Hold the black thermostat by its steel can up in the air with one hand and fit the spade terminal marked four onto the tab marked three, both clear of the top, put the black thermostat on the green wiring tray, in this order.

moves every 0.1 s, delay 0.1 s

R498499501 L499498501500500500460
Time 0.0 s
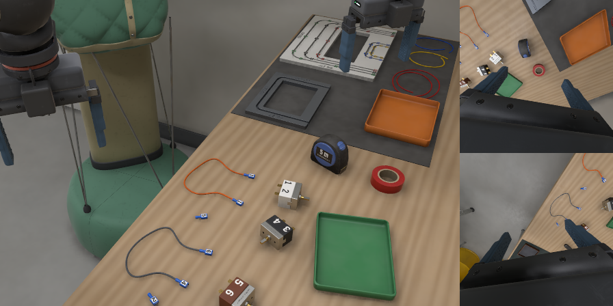C539 R442602380500600500595500533110e327564432 L565603441500600500594500533110e600565563

L497500498500502500460
L493503494500504500460
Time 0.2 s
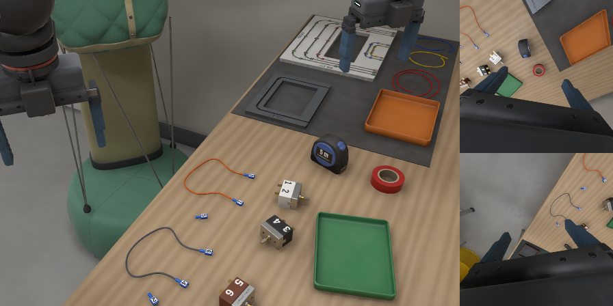C539 R442602380500600500595500533110e327564432 L566603441500600500595500533110e600565563

L486509487500509500460
L479514479500514500472
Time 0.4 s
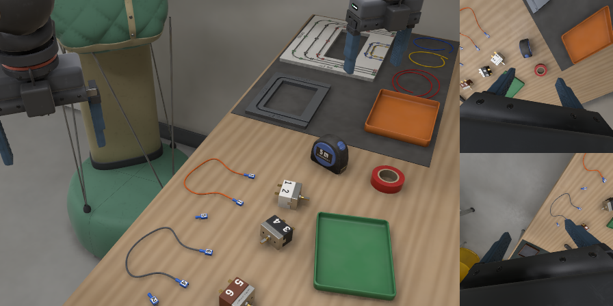C539 R442602380500600500595500533110e327564432 L564604440500600500596500529072e600565561

L474518473500518499500
L472519471500519499500e485506461
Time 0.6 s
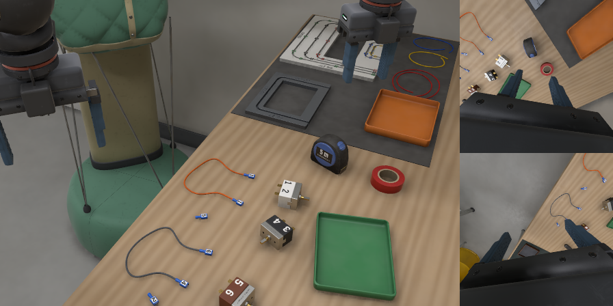C539 R442602380500600500595500533110e327564432 L559608434500600500599500517054e598566556

L473519472500519500500e484506462
L473519473499519500500
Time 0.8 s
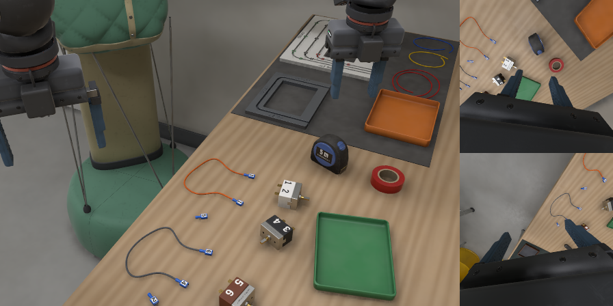C539 R442603380500600500595500533110e327564432 L554612428500600501600500503054e595567549

L473519473499519500500
R499497501 L473519472499519500500
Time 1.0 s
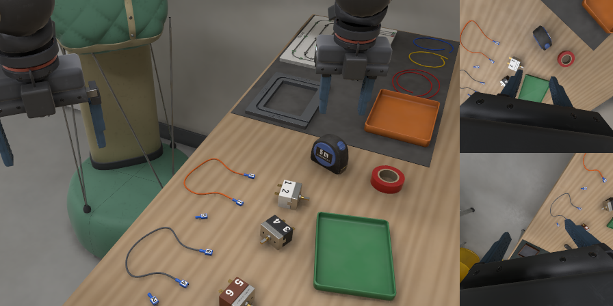C539 R442603380500600500595500533110e327564432 L549617422500600500599500489054e593568543

L473519471500519500500
R499499501 L474519472500518500500e478511462
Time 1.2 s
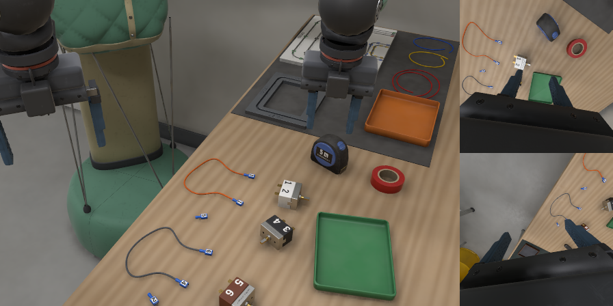C539 R442602380500600500595500533110e327564432 L543621416500600500597500475054e589570536

L473520472500519500500e476509462
L473519472499519500500
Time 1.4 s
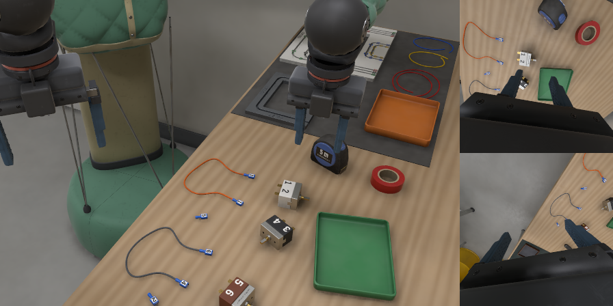C539 R442602380500600500595500533110e327564432 L538626410500600501593500462054e586572529

L473520472499519500500
L473523472499519500500
